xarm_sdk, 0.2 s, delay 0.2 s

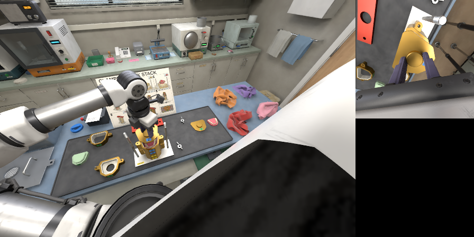R 546 -97 200, 0 1 -100, -93 -36 0, 35. Base. Camera 235 -44 610, 55 -37 -75, -56 -83 0
arm.set_servo_cartesian([545.5, -96.9, 199.7, -179.9, 0.7, -69.2])
arm.set_gripper_position(270)
base.move(0.0, 0.0, 0.0)

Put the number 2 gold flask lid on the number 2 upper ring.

arm.set_servo_cartesian([545.7, -96.2, 162.2, -179.9, 0.5, -69.2])
arm.set_gripper_position(187)
